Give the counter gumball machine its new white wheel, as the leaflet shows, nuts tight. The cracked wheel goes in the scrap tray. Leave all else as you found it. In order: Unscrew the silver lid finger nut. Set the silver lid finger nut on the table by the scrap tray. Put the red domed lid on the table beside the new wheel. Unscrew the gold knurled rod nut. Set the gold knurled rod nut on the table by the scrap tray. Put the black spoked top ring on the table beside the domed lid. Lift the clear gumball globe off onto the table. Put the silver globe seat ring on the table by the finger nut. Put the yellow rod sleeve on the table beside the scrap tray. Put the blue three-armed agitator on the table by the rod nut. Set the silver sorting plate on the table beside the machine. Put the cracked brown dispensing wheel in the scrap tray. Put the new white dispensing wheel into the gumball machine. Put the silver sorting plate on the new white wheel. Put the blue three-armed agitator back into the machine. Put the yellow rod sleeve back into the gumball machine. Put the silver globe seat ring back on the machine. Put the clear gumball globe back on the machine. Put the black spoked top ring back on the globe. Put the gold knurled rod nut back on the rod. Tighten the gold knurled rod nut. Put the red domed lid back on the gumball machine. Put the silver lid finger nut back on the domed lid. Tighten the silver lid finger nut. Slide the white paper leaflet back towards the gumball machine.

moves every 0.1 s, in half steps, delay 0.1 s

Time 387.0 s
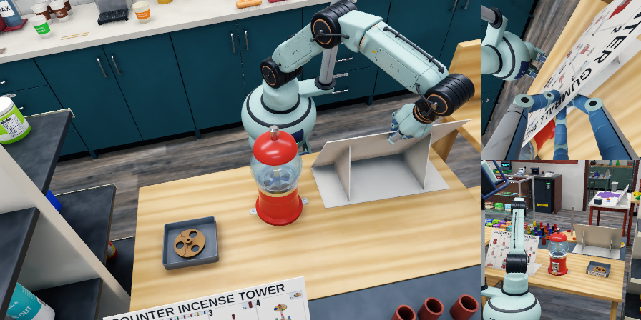C545 R594672438489587549520550416007t500489645i503508644m487508641e552603477

Rt500465501i538517501m468519505
Rt500468501i533516501m468518503
Ri520509501m481511501
Rm494503499
Rm501499499
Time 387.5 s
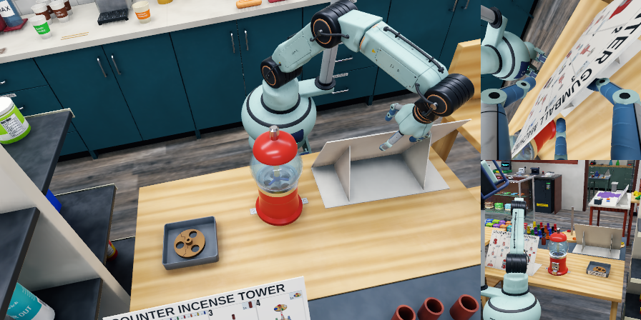C545 R594673438489587549520550416093t500447647i545527647m450529647e552603477

R500496497
R503484491
R505470483
R505462477
R505460477
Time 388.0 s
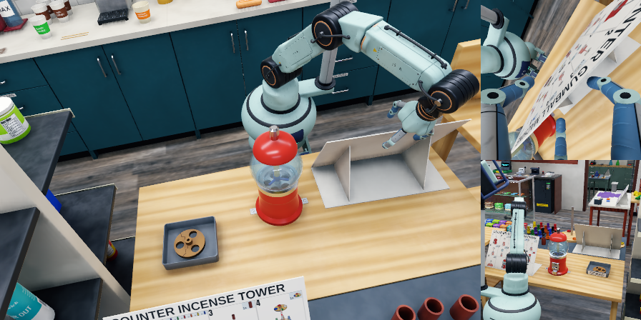C545 R595667435489587548520550416093t500445647i547527647m452527646e553605476

R505458483497498500500
R504452487493498499500
R501446501484500496500
R499438513476500494500
R496434521469500492500
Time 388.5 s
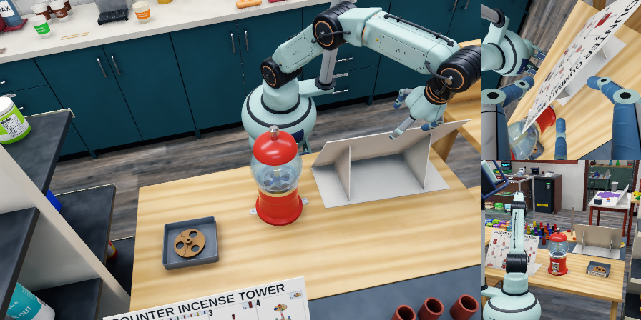C545 R595655432490591541521542412093t500445647i547527647m452527646e553604477

R496438521469500492500
R496446519473500494500
R498458514477500495500
R497478509
R500492503
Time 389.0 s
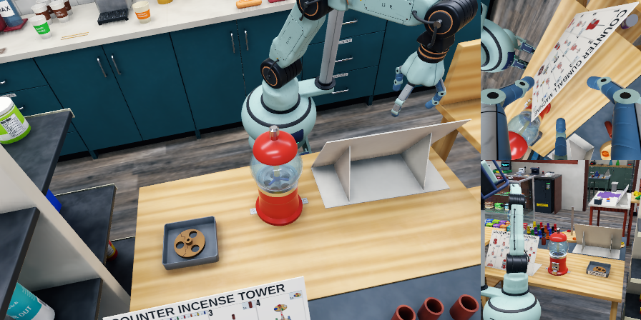C545 R594641437496598517523517404094t500445647i547527647m452527646e543588493

R501500499500500500500
hold
hold
hold
R500500500
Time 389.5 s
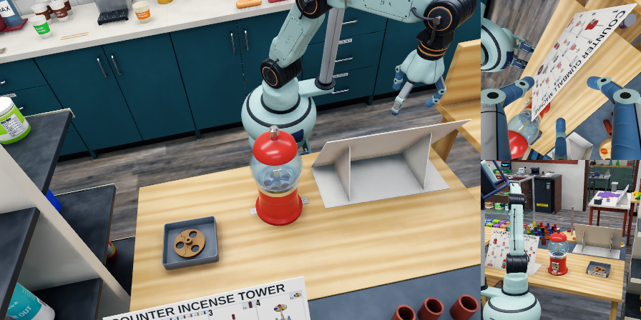C545 R595641437496598517523517404094t500445647i547527647m452527646e543588493

hold
hold
hold
hold
hold
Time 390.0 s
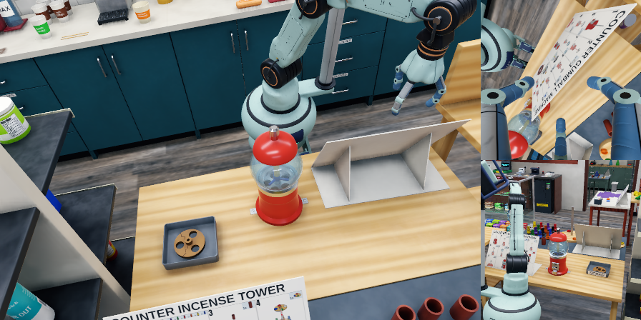C545 R595641437496598517523517404094t500445647i547527647m452527646e543588493

done
